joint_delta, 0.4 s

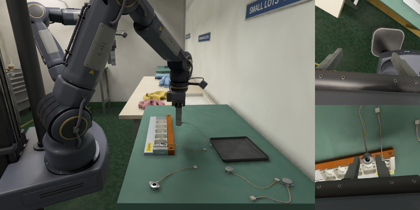R joints -20 29 -7 102 -19 56 58, 445 -137 985, -1 0 -100, -53 -85 0, 35. L joints 6 -14 1 101 -20 91 -6, 290 338 1184, 0 0 -100, 0 -100 0, 110. Torso joints 538. Base. Camera 106 -736 1259, 37 88 -29, 92 -39 -2

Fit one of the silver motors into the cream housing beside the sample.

R454508506604473407542498 L500501500500500500500500 B500500500
